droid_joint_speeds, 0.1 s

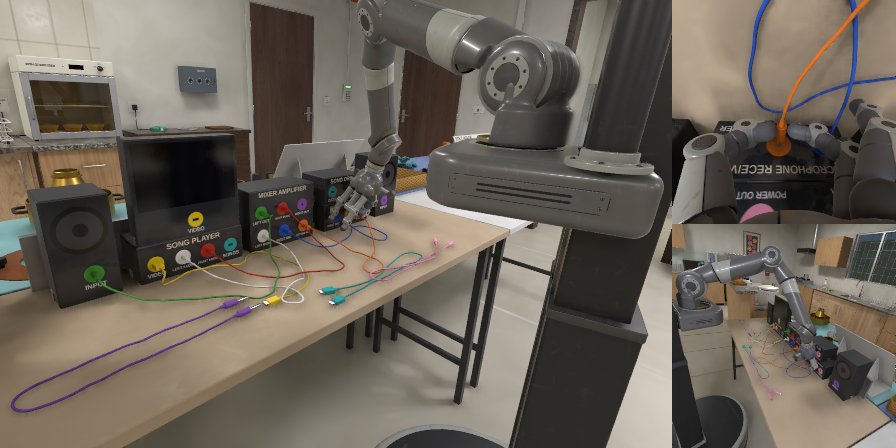R joints 22 64 -29 95 -89 -41 7, 553 -390 44, 31 0 -95, 19 98 6, 12, tips 0 -21 159, 30 94 176, 0 15 161, -30 94 176. Torso joints 867. Base. Camera -7 718 437, 47 -82 -32, -86 -51 4

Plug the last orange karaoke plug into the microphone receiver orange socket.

[0.54, -0.05, 0.47, 0.28, 1.18, -0.15, -1.54, 0.88, 0.000, 0.015, -0.010, 0.000, 0.060, -0.040, 0.000, 0.000, 0.000, 0.000, 0.080, -0.050, 0.000, 0.000, 0.000, 0.00]
